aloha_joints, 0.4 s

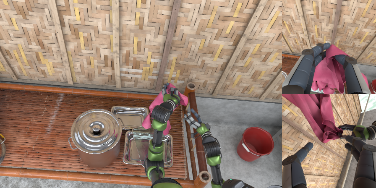R joints -24 8 125 -17 -51 -39, 619 39 570, 69 65 31, -69 48 54, 84, tips 0 -51 146, 12 50 146, -12 50 147. L joints 2 37 122 37 -83 86, 719 182 678, 97 8 -22, 9 -100 0, 0, tips 0 5 146, 12 -5 147, -12 -3 148. Torso joints 438. Camera -176 384 1783, 60 -3 -80, 4 -100 7
[0.030, 0.646, 2.134, 0.647, -1.451, 1.500, 0.00, 0.000, 0.005, 0.146, 0.012, -0.005, 0.147, -0.012, -0.003, 0.148, -0.420, 0.136, 2.186, -0.299, -0.883, -0.687, 0.67, 0.000, -0.051, 0.146, 0.012, 0.050, 0.146, -0.012, 0.050, 0.147, 0.438]

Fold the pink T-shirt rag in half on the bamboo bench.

[0.030, 0.646, 2.134, 0.647, -1.450, 1.501, 0.00, 0.000, -0.025, 0.126, 0.012, 0.020, 0.134, -0.012, 0.022, 0.133, -0.464, 0.127, 2.162, -0.611, -0.708, -1.001, 0.67, 0.000, -0.051, 0.146, 0.012, 0.050, 0.146, -0.012, 0.050, 0.147, 0.438]
